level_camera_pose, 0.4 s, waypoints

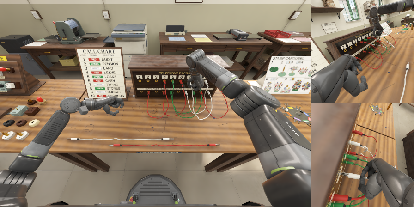R 238 440 550, -30 91 27, 89 37 -25, 0, tips 16 37 106, 19 53 108, 7 45 63, -10 44 55, -22 42 51. L -194 456 369, 52 85 1, -54 34 -77, 7, tips 18 -31 106, 18 -63 108, 6 -43 74, -10 -40 66, -21 -39 59. Base. Head 0 46. Camera 611, 0 73 68, 100 0 0
R560610388470591527589537475000t500500500i500500500m500500500r500500500l500500500 L451614342552585501446534423007t500500500i500500500m500500500r500500500l500500500 B500500500 E500500

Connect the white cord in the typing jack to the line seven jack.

R560610390471592527590536476000t502507497i501493496l501500501 Lr500500499
